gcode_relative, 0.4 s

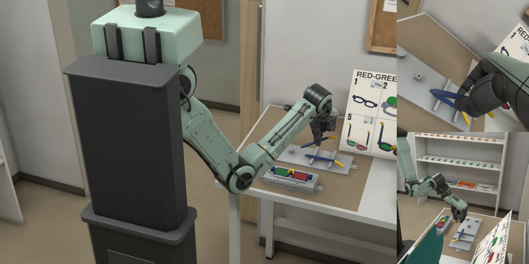R 613 -295 113, 3 -4 -100, 100 -6 3, 0, tips 19 43 148, 22 67 150, 8 54 76, -14 51 68. Base. Camera -936 -525 1078, 78 35 -52, 38 -92 -4

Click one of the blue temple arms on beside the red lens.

G91 G1 X-36.6 Y1.0 Z13.0 A-16.6 B-0.1 C-0.8 S0.0
